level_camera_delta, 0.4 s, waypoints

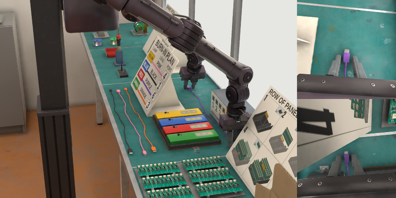R 310 905 1613, 0 100 -1, -98 0 -21, 24. L 186 902 2175, -10 88 46, 98 0 21, 28. Base. Camera 917, 0 41 91, 100 1 0

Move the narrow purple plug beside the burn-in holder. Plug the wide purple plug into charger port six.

R500502500500500500476 L500502500500500500472 B500500500
